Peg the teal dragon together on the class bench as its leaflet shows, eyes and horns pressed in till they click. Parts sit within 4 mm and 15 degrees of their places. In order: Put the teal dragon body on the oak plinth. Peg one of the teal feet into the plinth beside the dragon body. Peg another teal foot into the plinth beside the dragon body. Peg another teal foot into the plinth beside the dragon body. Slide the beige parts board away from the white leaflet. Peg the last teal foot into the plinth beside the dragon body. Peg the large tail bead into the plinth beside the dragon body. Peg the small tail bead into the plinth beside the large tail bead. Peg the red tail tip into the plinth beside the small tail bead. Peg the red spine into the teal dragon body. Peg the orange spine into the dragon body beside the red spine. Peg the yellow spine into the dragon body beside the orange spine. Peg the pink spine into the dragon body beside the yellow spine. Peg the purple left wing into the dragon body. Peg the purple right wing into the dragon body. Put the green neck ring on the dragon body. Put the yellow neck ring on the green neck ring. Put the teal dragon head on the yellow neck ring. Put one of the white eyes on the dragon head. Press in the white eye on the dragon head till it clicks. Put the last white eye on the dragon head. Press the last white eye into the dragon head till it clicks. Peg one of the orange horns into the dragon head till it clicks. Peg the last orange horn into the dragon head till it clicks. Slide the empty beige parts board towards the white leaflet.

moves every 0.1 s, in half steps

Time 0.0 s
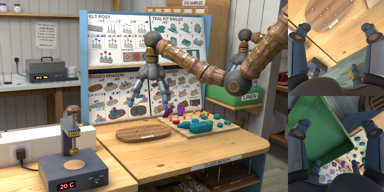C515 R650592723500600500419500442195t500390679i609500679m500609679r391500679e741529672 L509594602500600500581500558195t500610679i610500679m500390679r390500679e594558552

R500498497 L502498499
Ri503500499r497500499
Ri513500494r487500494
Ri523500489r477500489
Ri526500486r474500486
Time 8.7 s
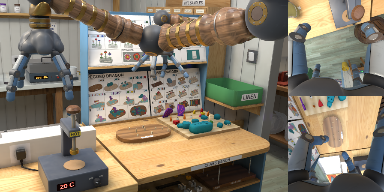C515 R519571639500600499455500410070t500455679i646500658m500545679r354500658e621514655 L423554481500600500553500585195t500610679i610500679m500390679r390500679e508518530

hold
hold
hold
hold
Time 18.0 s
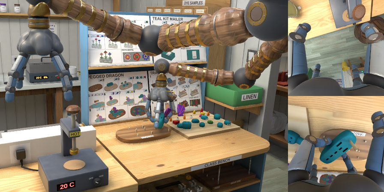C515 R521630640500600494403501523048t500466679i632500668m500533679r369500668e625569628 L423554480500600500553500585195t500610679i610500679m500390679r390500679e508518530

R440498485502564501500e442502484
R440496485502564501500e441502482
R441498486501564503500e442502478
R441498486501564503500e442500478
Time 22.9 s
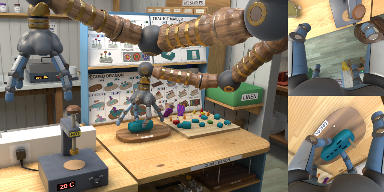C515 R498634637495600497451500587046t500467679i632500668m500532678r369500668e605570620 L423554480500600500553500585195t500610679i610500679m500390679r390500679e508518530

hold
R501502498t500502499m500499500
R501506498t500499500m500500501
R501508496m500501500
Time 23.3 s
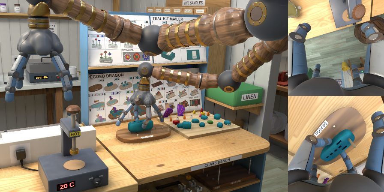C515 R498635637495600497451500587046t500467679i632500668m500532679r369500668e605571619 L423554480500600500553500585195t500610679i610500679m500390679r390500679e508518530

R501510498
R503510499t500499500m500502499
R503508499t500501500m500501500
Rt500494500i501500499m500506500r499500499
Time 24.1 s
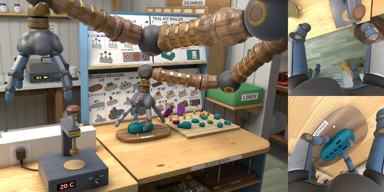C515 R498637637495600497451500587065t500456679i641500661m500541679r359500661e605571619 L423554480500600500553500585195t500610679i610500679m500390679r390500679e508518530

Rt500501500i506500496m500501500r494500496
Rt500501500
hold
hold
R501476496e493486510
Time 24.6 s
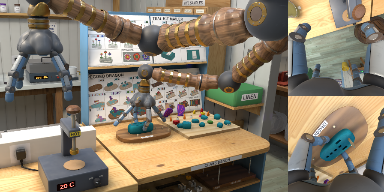C515 R498637637495600497451500587065t500458679i646500658m500542679r354500658e605571619 L423554480500600500553500585195t500610679i610500679m500390679r390500679e508518530

R505454497e495482517
R518438503500502500500e505486518
R537438509498506499500e518492516
R565456520499508497500r499500499
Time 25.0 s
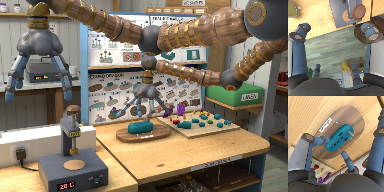C515 R504624639494600497454500589065t500458679i646500658m500542679r355500658e609570622 L423554480500600500553500585195t500610679i610500679m500390679r390500679e508518530

R590482528501510498500t500502500m500497500
R602496529501512498500t500502499i499500501m500496499r501500501
R604500530499512497500t500503499i495500504m500495498r506500505
R602500529499512496500t500501500i500500499m500499500r501500500e568520492
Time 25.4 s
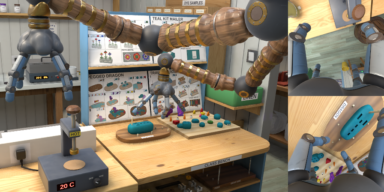C515 R523623645494600498461499592059t500460678i644500659m500539678r355500659e626577620 L423554480500600500553500585195t500610679i610500679m500390679r390500679e508518530

R600500529499510496500t500502500i498500502m500497499r503500502e566516491
R602500529499510496500i496500504r504500503e563518486
R602500529499512496500t500499500i502500498m500501500r497500498e570508497
R602500529501512496500t500501500i499500500m500498500r500500501e583484517
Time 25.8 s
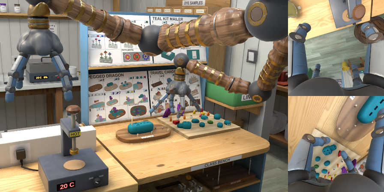C515 R548623652496600499469500595057t500461678i642500661m500537677r357500660e643581617 L423554480500600500553500585195t500610679i610500679m500390679r390500679e508518530

R603498532501512496500t500498501i505500496m500503502r495500496e594462533
R603498532499512496500t500502500i501500500m500498500r501500501e599450539
R604500530499512497500t500500501i503500498m500502501r498500498e593456525
R604500530499512497500e580472504
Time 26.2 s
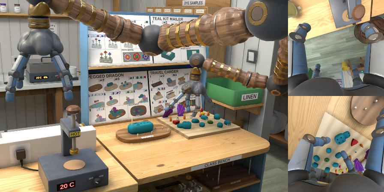C515 R567623659497600500477499597056t500462679i645500659m500537678r356500659e665573622 L423554480500600500553500585195t500610679i610500679m500390679r390500679e508518530

R602498529499510497500e579468503
R600498529499510497500e576468498
R602502529499512497500e565482485
R600512529499512497500
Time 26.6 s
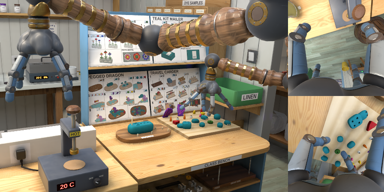C515 R593624667498600500486500599058t500461679i646500658m500539679r354500658e684568618 L423554480500600500553500585195t500610679i610500679m500390679r390500679e508518529

R594522527499510497500
R579530522499510497500
R564534518501508496500
R546530512501506496500
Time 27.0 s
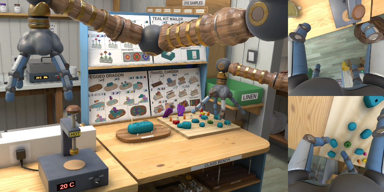C515 R609632672500600500493500600058t500461679i646500658m500539679r354500658e693569611 L423554480500600500553500585195t500610679i610500679m500390679r390500679e507518529

R533520508501506498500
R518508503e507496498
hold
R501498496
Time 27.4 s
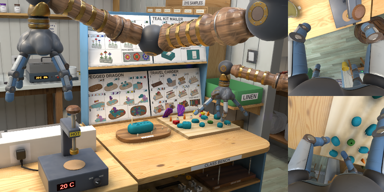C515 R612634673500600500495500600058t500461679i646500658m500539679r354500658e695569609 L423554480500600500553500585195t500610679i610500679m500390679r390500679e507518529

hold
hold
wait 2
R503512499
R503526499
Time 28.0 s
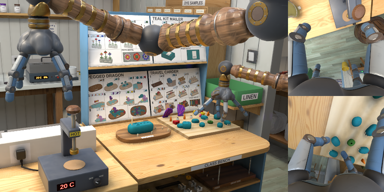C515 R612634673500600500495500600058t500461679i646500658m500539679r354500658e695570609 L423554480500600500553500585195t500610679i610500679m500390679r390500679e508518529

R503534499500498500500
R501534496t500504500m500497500
R501528496t500506500m500495500
R501520496t500506500
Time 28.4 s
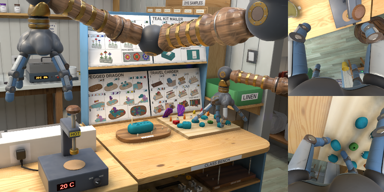C515 R612643673500600499494501600053t500464679i646500658m500537679r354500658e694572607 L423554480500600500553500585195t500610679i610500679m500390679r390500679e508518529

Rt500506500m500495500
R501500498t500506500m500495500
Rt500506500m500495500
Rt500503500m500495500
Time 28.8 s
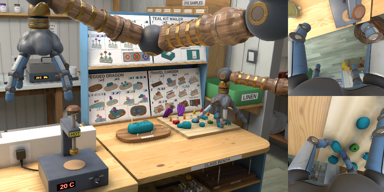C515 R612644673500600500494500600042t500471680i646500658m500532679r354500658e693572607 L423554480500600500553500585195t500610679i610500679m500390679r390500679e508518529

Rt500503498i499500501m500496498r502500502
Ri497500502m500497498r505500504
Ri496500503r506500505
Rt500502499i497500503
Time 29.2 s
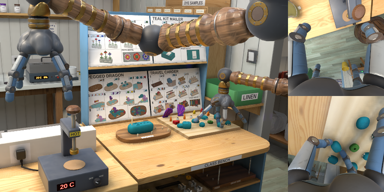C515 R612644673500600500494500600041t500471679i643500660m500532679r359500661e693572607 L423554480500600500553500585195t500610679i610500679m500390679r390500679e508518529

R501494496i495500504r504500503
R497478495
R490460493502494501500e500484519
R467450484500476500500
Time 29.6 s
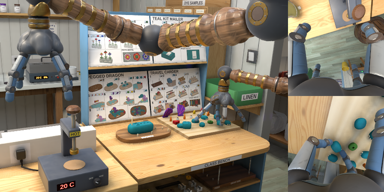C515 R611640673500600500492500600041t500471679i638500664m500532679r362500664e694571608 L423554480500600500553500585195t500610679i610500679m500390679r390500679e508518529

R446450473500458500500
R425462466500446500500i499500501r501500501
R414476461500440500500
R409488457500440500500e449476557
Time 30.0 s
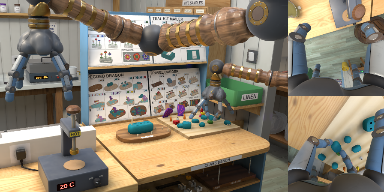C515 R596632666500600501455500589040t500472679i638500665m500531679r363500665e689565618 L423554480500600500553500585195t500610679i610500679m500390679r390500679e508518529

R407496456500440500500e442476558
R407498456499440502500m500497499e435478553
R407498456499440502500
R409496457499440502500
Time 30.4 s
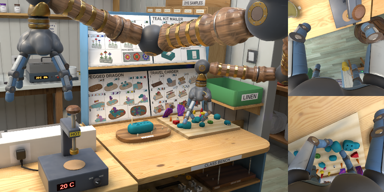C515 R575631657501600501419500559040t500472679i637500665m500531679r363500665e676560630 L423554480500600500553500585195t500610679i610500679m500390679r390500679e508518530

R407496456499440502500
R406498458500440500500
R407498456500440500500
R407498456499440502500e410474533
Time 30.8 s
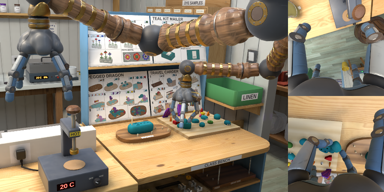C515 R554632648501600500401501515040t500472679i637500665m500531679r363500665e657556638 L423554480500600500553500585195t500610679i610500679m500390679r390500679e508518530

R409496457501440503500e408472528
R409496457501440503500m500497499e404474520
R408496459499442502500e401474515
R408498459499442502500
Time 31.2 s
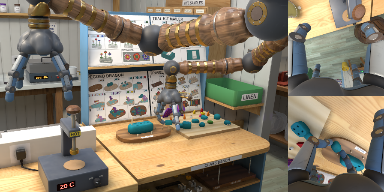C515 R533631639501600500405501469040t500472679i637500665m500531679r363500665e636549644 L423554480500600500553500585195t500610679i610500679m500390679r390500679e508518530

R412500458501442503500
R422506461501448503500
R438514470499458502500
R462522482499474502500
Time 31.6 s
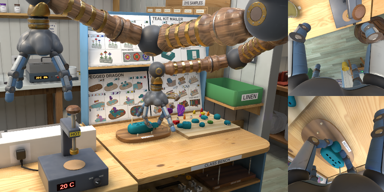C515 R515634631501600500425500434040t500472679i637500665m500531679r363500665e618546643 L423554480500600500553500585195t500610679i610500679m500390679r390500679e508518530

R486526491501490503500
R499516496501498503500
hold
hold
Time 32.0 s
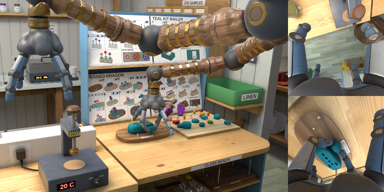C515 R513637630500600500428500430040t500472679i637500665m500531679r363500665e615547641 L423554480500600500553500585195t500610679i610500679m500390679r390500679e508518530

R501498498
hold
hold
hold
hold
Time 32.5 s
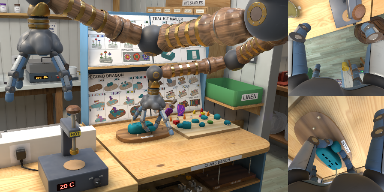C515 R513637630500600500428500431040t500472679i637500665m500531679r363500665e616547641 L423554480500600500553500585195t500610679i610500679m500390679r390500679e508518530

R503502499
R503506499499500497500
R503506499
R501506498
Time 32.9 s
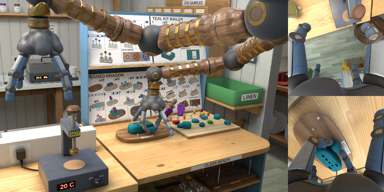C515 R513639631501600500428500431040t500472679i637500665m500531679r363500665e615548641 L423554480500600500553500585195t500610679i610500679m500390679r390500679e508518530

R501506498
R499504497
R501502498
Re492496500
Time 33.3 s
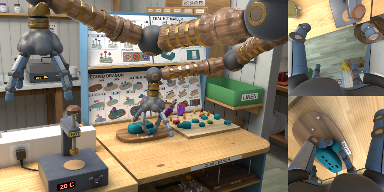C515 R513640631501600500428500431039t500472679i637500665m500530679r363500665e615548641 L423554480500600500553500585195t500610679i610500679m500390679r390500679e508518530

hold
Rm499497499
hold
hold
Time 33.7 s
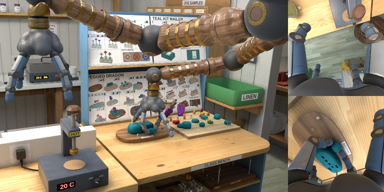C515 R513640631501600500428500431038t500472679i637500665m499530678r363500665e614548641 L423554480500600500553500585195t500610679i610500679m500390679r390500679e508518530

R501504496m500498499
R501508496
R501508498
R501506498
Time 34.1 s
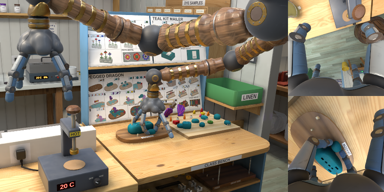C515 R513642631501600500428500431038t500472679i637500665m499530678r363500665e614548640 L423554480500600500553500585195t500610679i610500679m500390679r390500679e508518530

hold
hold
hold
Rt500501500m500499500
R501500496t500499500m500499500
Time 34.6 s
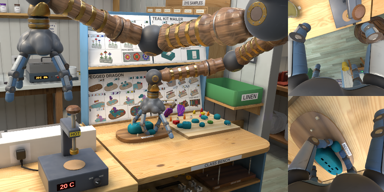C515 R513642631501600500428500431038t500471679i637500665m500529678r363500665e614549640 L423554480500600500553500585195t500610679i610500679m500390679r390500679e508518530

Rm500501500
Rt500498500m500502500
Rt500498500m500504500
Rt500497500m500504500
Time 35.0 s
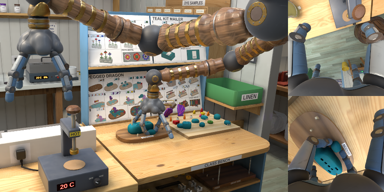C515 R513642630501600500428500431042t500469679i637500665m499531678r363500665e614549640 L423554480500600500553500585195t500610679i610500679m500390679r390500679e508518530

Rt500493500i504500497m500506501r496500497
R503494499t500494500i505500496m500503501r495500496
R503476499t500491500i506500495m500506501r494500495
R503452499t500495500i505500496r495500496
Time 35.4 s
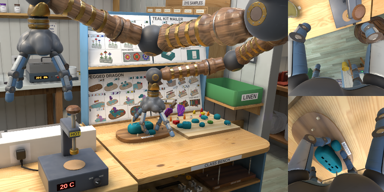C515 R513639631501600500428500431056t500461679i642500661m499536679r358500661e615548641 L423554480500600500553500585195t500610679i610500679m500390679r390500679e508518530

R513432504t500498500i504500496r496500496e509470519
R526422510t500501500e521462525
R541416517500504500500r499500499
R554414523500508500500r495500496
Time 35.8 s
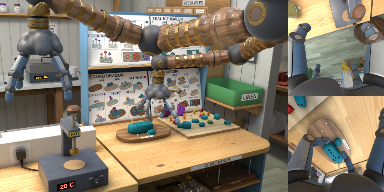C515 R520622634500600501426500432059t500461679i645500658m499539679r358500661e622541646 L423554480500600500553500585195t500610679i610500679m500390679r390500679e508518530

R559414525498520499500i501500499r495500496
R557414524499532497500e548470519
R557416524499536497500
R557416526499536497500
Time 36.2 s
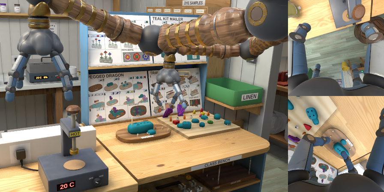C515 R533603640500600500413500451059t500461679i646500657m499539679r355500659e635535650 L423554480500600500553500585195t500610679i610500679m500390679r390500679e508518530

R565424528499538497500
R574436531501538498500
R585456537500536500500e573488500
R592476541498536499500e580494493
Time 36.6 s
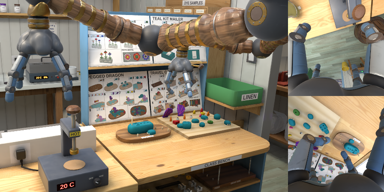C515 R550591648499600500402499478059t500461679i646500657m499539679r355500659e652532651 L423554480500600500553500585195t500610679i610500679m500390679r390500679e508518530

R596490542499538497500e579504487
R596496542501538498500e579510481
R594498542501536498500e578506478
R594498542499536497500
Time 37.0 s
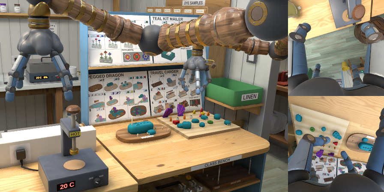C515 R571591658500600500400500507059t500461679i646500657m499539679r355500659e672533647 L423554480500600500553500585195t500610679i610500679m500390679r390500679e508518529

R594498540498536499500e578486478
R596498540500536500500e579466481
R596498542501536498500e572474476
R594498540501536498500e564494468
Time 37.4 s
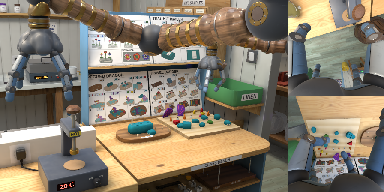C515 R592591668500600500406500535059t500461679i646500657m499539679r355500659e691530640 L423554480500600500553500585195t500610679i610500679m500390679r390500679e507518529

R596498542501536498500e559502464
R596498542500536500500e556504463
R594498540500536500500e551502463
R593502539501536498500e544504466
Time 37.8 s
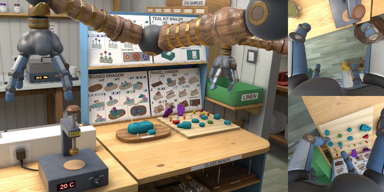C515 R613591678499600500420500560059t500461679i646500657m499539679r355500659e705530631 L423554480500600500553500585195t500610679i610500679m500390679r390500679e507518529

R583524536501538498500e533516466
R568552530501538498500e522528469
R541578517503536499500e506542473
R515594505503534499500e490554478
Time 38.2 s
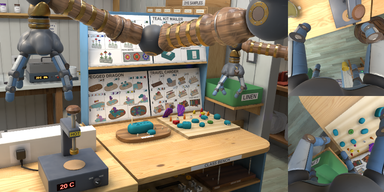C515 R626605684500600500440500580059t500461679i646500657m499539679r355500659e711536623 L423554480500600500553500585195t500610679i610500679m500390679r390500679e507518529

R503600497501524498500e483556482
R499600496502514501500e480552483
R497588495502506501500e481542486
R499574496e481532492
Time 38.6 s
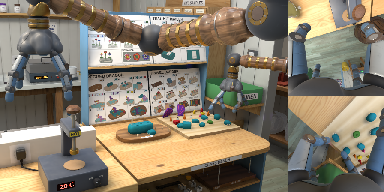C515 R626626684500600499448501586059t500461679i646500657m499539679r355500659e708547619 L423554480500600500553500585195t500610679i610500679m500390679r390500679e507518529

R499556496e485524495
R499538496e489518496
R501518496
hold
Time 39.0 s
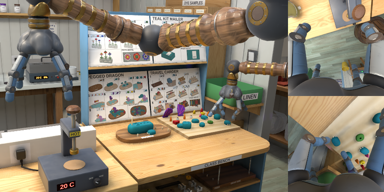C515 R626634683500600500448500585059t500461679i646500657m499539679r355500659e706551617 L423554480500600500553500585195t500610679i610500679m500390679r390500679e507518529

hold
hold
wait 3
R499512497
R501526498
